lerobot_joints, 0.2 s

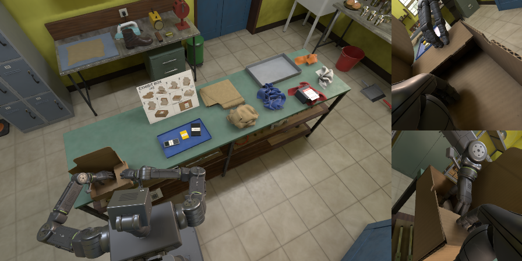R joints 46 21 -72 110 35 -53 18, 432 113 890, 15 22 -96, 44 86 26, 81, tips 13 -8 104, 18 87 105, 3 89 105, -10 87 102, -24 86 87. L joints 38 59 -51 93 97 -59 -58, 480 262 837, 1 -1 -100, -28 96 -1, 52, tips 13 -8 105, 18 -72 106, 4 -73 105, -10 -75 102, -23 -76 91. Torso joints 728. Base. Camera -117 -182 2177, 51 -14 -85, -28 -96 -1
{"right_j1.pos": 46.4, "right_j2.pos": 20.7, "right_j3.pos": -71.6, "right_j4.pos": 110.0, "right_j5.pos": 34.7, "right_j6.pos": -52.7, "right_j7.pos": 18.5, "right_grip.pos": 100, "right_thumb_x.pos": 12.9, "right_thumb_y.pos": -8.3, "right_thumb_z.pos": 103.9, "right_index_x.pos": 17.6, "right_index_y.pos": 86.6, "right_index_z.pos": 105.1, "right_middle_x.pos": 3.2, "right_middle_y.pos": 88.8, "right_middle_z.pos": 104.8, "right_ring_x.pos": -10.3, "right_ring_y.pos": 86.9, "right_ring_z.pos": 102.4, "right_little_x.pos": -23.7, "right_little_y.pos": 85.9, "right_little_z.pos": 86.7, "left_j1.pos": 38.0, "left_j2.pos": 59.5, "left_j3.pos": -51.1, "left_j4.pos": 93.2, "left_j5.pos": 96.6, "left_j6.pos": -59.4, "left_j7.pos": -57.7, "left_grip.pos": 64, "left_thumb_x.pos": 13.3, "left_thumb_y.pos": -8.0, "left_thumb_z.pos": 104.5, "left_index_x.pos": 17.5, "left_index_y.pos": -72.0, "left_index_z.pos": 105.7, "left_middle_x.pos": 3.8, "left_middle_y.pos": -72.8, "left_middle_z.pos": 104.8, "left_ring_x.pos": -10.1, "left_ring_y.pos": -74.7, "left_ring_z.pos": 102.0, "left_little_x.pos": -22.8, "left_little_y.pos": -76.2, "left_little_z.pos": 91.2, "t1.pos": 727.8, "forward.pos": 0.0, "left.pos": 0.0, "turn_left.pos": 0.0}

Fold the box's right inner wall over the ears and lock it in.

{"right_j1.pos": 46.3, "right_j2.pos": 20.7, "right_j3.pos": -71.6, "right_j4.pos": 110.0, "right_j5.pos": 34.7, "right_j6.pos": -52.9, "right_j7.pos": 18.5, "right_grip.pos": 100, "right_thumb_x.pos": 12.8, "right_thumb_y.pos": -8.5, "right_thumb_z.pos": 104.2, "right_index_x.pos": 17.6, "right_index_y.pos": 87.0, "right_index_z.pos": 104.6, "right_middle_x.pos": 4.1, "right_middle_y.pos": 85.4, "right_middle_z.pos": 104.9, "right_ring_x.pos": -10.6, "right_ring_y.pos": 86.7, "right_ring_z.pos": 102.4, "right_little_x.pos": -23.8, "right_little_y.pos": 85.9, "right_little_z.pos": 86.7, "left_j1.pos": 39.1, "left_j2.pos": 63.4, "left_j3.pos": -49.0, "left_j4.pos": 96.5, "left_j5.pos": 99.3, "left_j6.pos": -62.0, "left_j7.pos": -56.6, "left_grip.pos": 27, "left_thumb_x.pos": 13.4, "left_thumb_y.pos": -21.4, "left_thumb_z.pos": 102.0, "left_index_x.pos": 17.1, "left_index_y.pos": -63.8, "left_index_z.pos": 104.7, "left_middle_x.pos": 3.8, "left_middle_y.pos": -67.2, "left_middle_z.pos": 104.9, "left_ring_x.pos": -10.2, "left_ring_y.pos": -72.6, "left_ring_z.pos": 102.0, "left_little_x.pos": -22.9, "left_little_y.pos": -74.1, "left_little_z.pos": 91.8, "t1.pos": 727.9, "forward.pos": 0.0, "left.pos": 0.0, "turn_left.pos": 0.0}
